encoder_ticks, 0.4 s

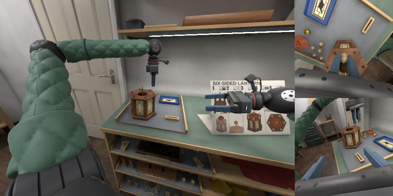R joints 85 34 -73 117 -45 39 -43, 582 148 217, -30 92 -26, 95 31 0, 110. L joints -10 115 26 116 117 -91 -10, 591 480 226, 1 0 -100, -69 -72 -1, 19. Torso joints 458. Base. Camera 125 68 419, 64 64 -43, 71 -71 0
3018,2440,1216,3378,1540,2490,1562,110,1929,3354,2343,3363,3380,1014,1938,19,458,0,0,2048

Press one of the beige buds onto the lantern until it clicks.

3017,2440,1215,3378,1539,2490,1561,110,1935,3335,2344,3427,3376,1024,1992,0,459,0,0,2048
